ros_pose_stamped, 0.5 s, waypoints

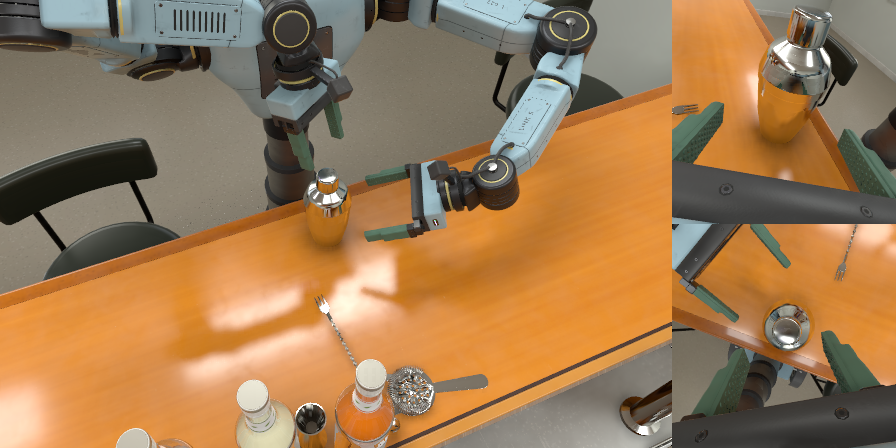R 328 -38 1233, 21 14 -97, 55 -83 0, 70. L 375 37 1099, -39 -84 -37, -91 42 0, 110. Camera 863 -238 1841, -53 22 -82, 38 93 1
right_pose: {position: {x: 0.3275, y: -0.0375, z: 1.2328}, orientation: {x: -0.949, y: -0.286, z: -0.124, w: 0.037}}
right_gripper: {position: 0.0700}
left_pose: {position: {x: 0.3755, y: 0.0370, z: 1.0987}, orientation: {x: 0.445, y: -0.698, z: 0.303, w: 0.473}}
left_gripper: {position: 0.1100}

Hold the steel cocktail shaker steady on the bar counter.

right_pose: {position: {x: 0.3276, y: -0.0376, z: 1.2328}, orientation: {x: -0.951, y: -0.282, z: -0.120, w: 0.038}}
left_pose: {position: {x: 0.3653, y: 0.0187, z: 1.0898}, orientation: {x: 0.445, y: -0.699, z: 0.304, w: 0.471}}
